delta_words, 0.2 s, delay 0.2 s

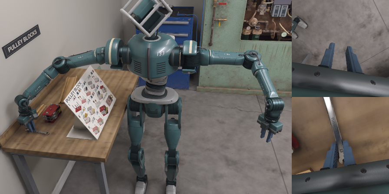R -729 1026 1216, 0 100 0, -33 1 -94, 14. L 577 941 996, 0 100 0, 46 0 -89, 26. Base. Camera 1042, -2 56 83, 100 4 0

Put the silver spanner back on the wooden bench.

R down 2 tipaway 0 close 14 L right 0 B500500500
